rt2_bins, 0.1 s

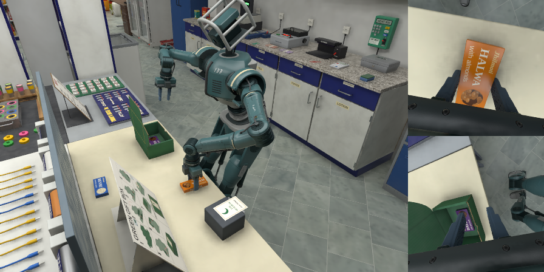R 329 -212 213, 17 -1 -99, -99 0 -17, 40. L 383 326 17, 1 -1 -100, -1 100 -1, 55. Base. Camera 740 1242 906, -35 -77 -54, -91 42 -1

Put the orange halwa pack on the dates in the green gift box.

0 128 128 128 128 128 128 163 128 128 141 128 128 128 133 128 128 128
